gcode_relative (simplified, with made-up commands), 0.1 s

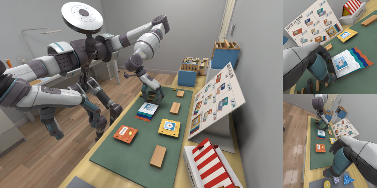R 697 -452 224, -1 0 -100, 34 94 -1, 77, tips 21 9 153, 30 107 155, 6 107 154. L 688 -3 51, 0 0 -100, -98 -22 0, 61, tips 20 -14 153, 30 -100 155, 6 -90 154. Camera 1048 -542 506, -54 65 -53, 80 60 -7

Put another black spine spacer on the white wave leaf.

T1 G91 G1 X0.0 Y0.0 Z0.0 A0.0 B0.0 C0.0 S77.3
T2 M100 (thumb) 0.0 5.9 0.0
T2 M100 (index) 0.0 -6.1 0.5
T2 M100 (middle) 0.0 -6.6 0.5
